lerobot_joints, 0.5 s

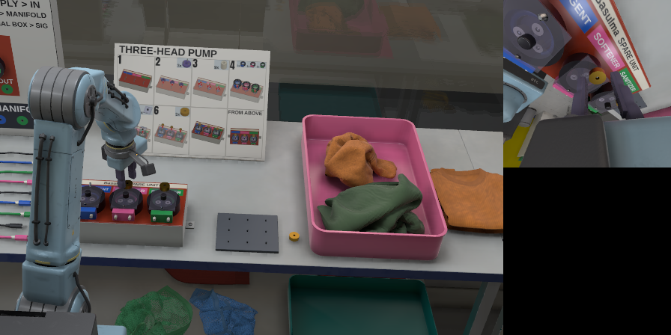R joints 9 17 0 117 -14 54 -86, 472 -65 129, 0 0 -100, 89 -46 0, 32. Torso joints 471. Camera -809 -322 1177, 79 -3 -61, 1 -100 5
{"j1.pos": 9.0, "j2.pos": 17.3, "j3.pos": 0.1, "j4.pos": 116.6, "j5.pos": -14.5, "j6.pos": 53.8, "j7.pos": -85.9, "grip.pos": 44, "t1.pos": 470.5}

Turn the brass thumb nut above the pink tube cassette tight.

{"j1.pos": 19.0, "j2.pos": 17.8, "j3.pos": 9.9, "j4.pos": 116.1, "j5.pos": -18.7, "j6.pos": 54.0, "j7.pos": -141.5, "grip.pos": 44, "t1.pos": 470.7}
